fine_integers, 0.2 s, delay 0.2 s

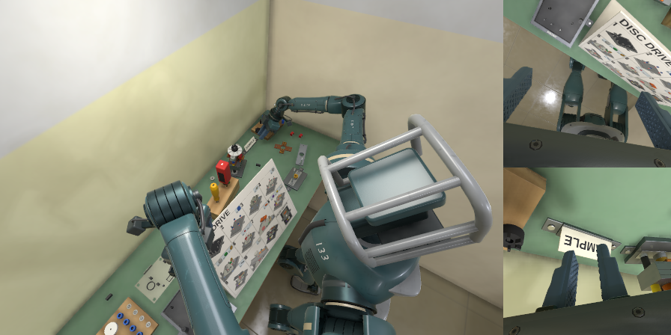R 401 -578 78, 46 21 -86, -42 91 0, 21. L 393 138 432, 0 0 -100, 0 -100 0, 110. Base. Camera 233 274 958, 15 -58 -80, -97 -23 -1
40069,-57766,7753,-5686,25589,1522,2138,39291,13785,43245,31404,7,18,11000,0,0,0

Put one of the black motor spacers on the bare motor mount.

42126,-65328,7701,2071,26062,-544,2138,39306,13780,43225,31405,8,12,11000,9,3,3
